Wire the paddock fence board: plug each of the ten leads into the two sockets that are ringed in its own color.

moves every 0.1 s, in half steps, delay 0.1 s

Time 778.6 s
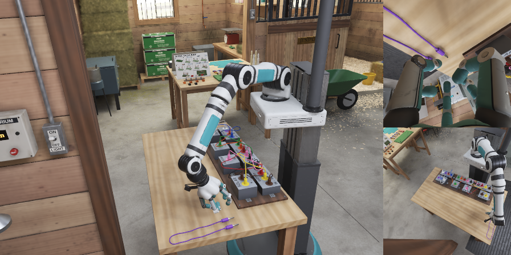C525 R519701486548586515584450521045t500469646i526492608m518525647r482524646l474492608e541580534

R501518502
R501500502
hold
Rm502503500r499502500
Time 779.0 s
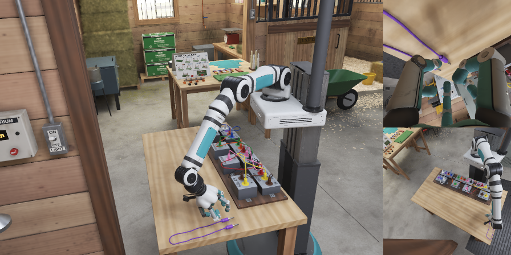C525 R518708485552584516580446526045t500469646i526492608m518525647r482524646l474492608e540590533

Rt500512502r497504500
Rt500519497m502503500
Rt500527488
Rt500531478
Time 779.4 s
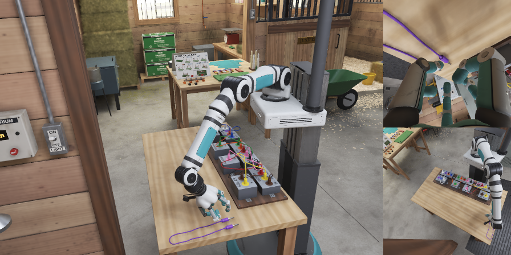C525 R518708485552584516580446525043t500478647i526492608m520527647r480527646l474492608e540590533

Rt500527478
Rt500522481
Rt500518482
Rt500516478
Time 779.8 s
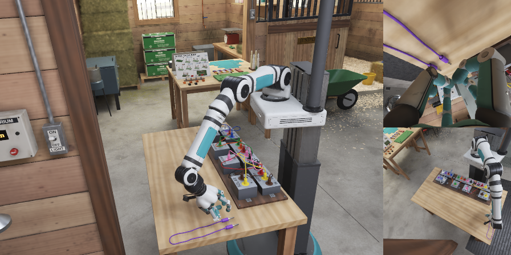C525 R518708485551584516580446525039t500513623i526492608m520528647r479528646l474492608e540590533

Rt500510482
hold
hold
hold
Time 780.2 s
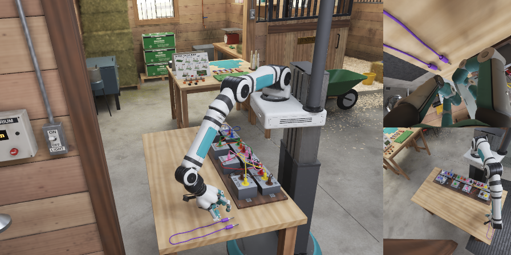C525 R518708485551584516580446525049t500528601i526492608m520528647r479528646l474492608e540590533

hold
R503496503
hold
hold
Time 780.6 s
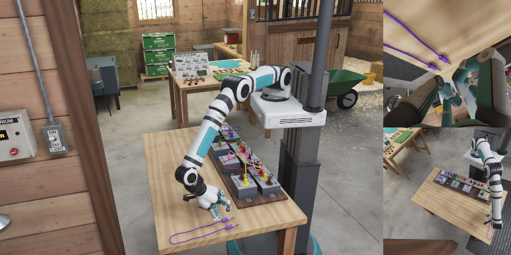C525 R518708485552584516580446525049t500528600i526492608m520528647r479528646l474492608e540590533

R503504501
R503530501500498500500
R503558501
R503562503500498500500
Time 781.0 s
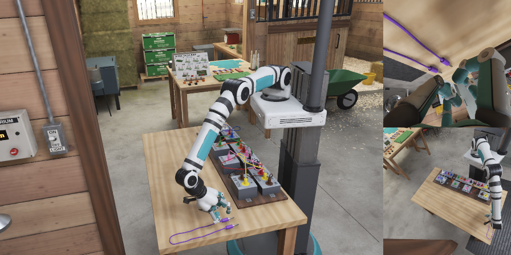C525 R518713485551584517580446526049t500528600i526492608m520528647r479528646l474492608e540593533

R503548503
R503530501
R503518501
R502508504
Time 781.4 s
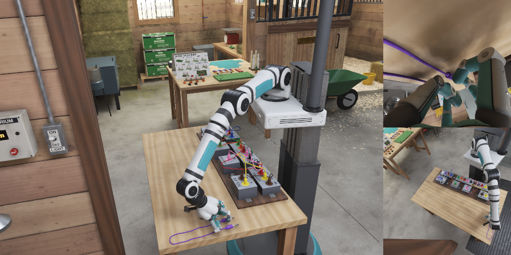C525 R518722485552584517580446526049t500528600i526492608m520528647r479528646l474492608e540604533

hold
hold
hold
Rm497496501r503496501
R503498501
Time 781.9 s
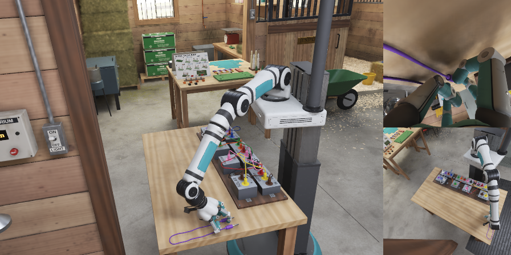C525 R518723485551584517580446526048t500528600i526492608m520527647r480528647l474492608e540606533

Rm497496501r503496501
Rm497496501r503496501
Rm497496501r503496501
Rm497496501r503496501
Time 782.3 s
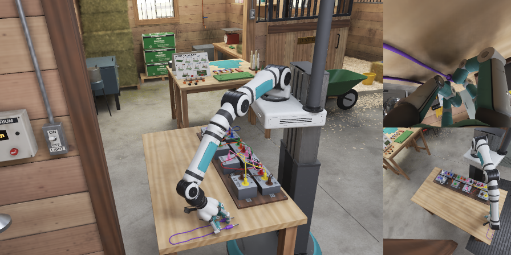C525 R518723485551584517580446526041t500528600i526492608m517523648r483523648l474492608e540606533

Rm496495500r504495500
Rt500500499m495494499r504494499
Rm495493498r505493498
Rm494492497r505493498
